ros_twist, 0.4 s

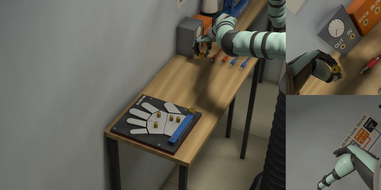R 480 -75 481, 59 79 17, 81 -59 -5, 81, tips 13 -10 103, 18 89 104, 3 89 105. L 553 -97 63, 0 0 -100, -100 0 0, 21, tips 13 -22 105, 20 -56 105, 6 -57 106. Base. Camera -44 1471 1096, 40 -69 -60, -87 -49 -2

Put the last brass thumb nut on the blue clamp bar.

right_twist: {linear: {x: 0.000, y: -0.001, z: 0.000}, angular: {x: 0.00, y: 0.00, z: 0.00}}
right_gripper: {position: 0.081}
right_thumb: {thumb_x: 0.000, thumb_y: 0.000, thumb_z: 0.000}
right_index: {index_x: 0.000, index_y: 0.000, index_z: 0.000}
right_middle: {middle_x: 0.000, middle_y: 0.000, middle_z: 0.000}
left_twist: {linear: {x: -0.012, y: 0.050, z: 0.046}, angular: {x: 0.00, y: 0.00, z: 0.12}}
left_gripper: {position: 0.007}
left_thumb: {thumb_x: 0.000, thumb_y: 0.000, thumb_z: 0.000}
left_index: {index_x: 0.000, index_y: 0.000, index_z: 0.000}
left_middle: {middle_x: 0.000, middle_y: 0.000, middle_z: 0.000}
cmd_vel: {linear: {x: 0.000, y: 0.000}, angular: {z: 0.000}}
